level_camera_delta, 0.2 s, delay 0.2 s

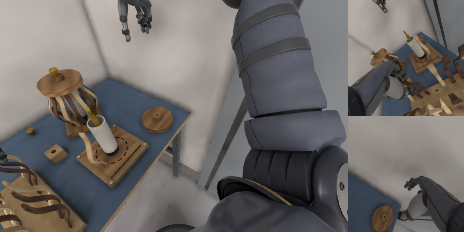R -124 186 553, 0 100 0, 53 0 85, 72, tips 15 3 125, 24 90 126, 7 90 125, -10 40 66, -21 39 59. L -441 353 161, 4 100 8, -50 9 -86, 11, tips 15 -28 124, 15 -65 126, 6 -44 74, -10 -40 66, -21 -39 59. Base. Camera 568, 0 73 68, 100 0 0

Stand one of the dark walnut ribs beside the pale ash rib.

R500500500t500500500i500500500m500500500r500500500l500500499 L497500502500500500499t500500500i500500500m500500500r500500499l500500500 B500500500
